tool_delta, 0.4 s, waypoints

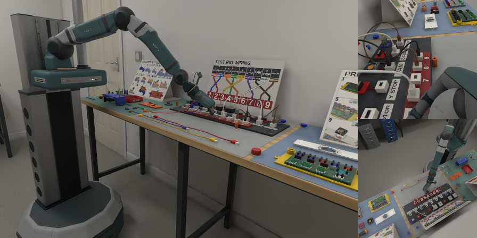R 180 254 1051, 48 70 53, 52 25 -81, 0, tips 4 49 120, 22 25 111, 6 45 63. Base. Camera 297, 1 27 96, 100 -3 0

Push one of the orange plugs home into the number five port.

R505506501500501499500t514524487i499502502m500500500 B500500500
